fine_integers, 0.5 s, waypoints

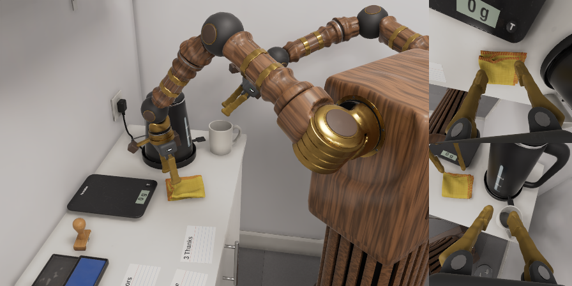R 549 84 916, 40 53 -75, 79 -61 0, 29. L 498 324 795, -6 -13 -99, 99 -15 -4, 54. Camera -389 796 1503, 70 -49 -52, -58 -82 0
54871,8431,91583,-23989,-11847,-9104,2938,49782,32450,79535,23237,20119,-2065,5356

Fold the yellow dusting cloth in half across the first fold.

54888,8442,91594,-23988,-11844,-9125,2938,50388,32257,79779,26752,16399,-3,5656
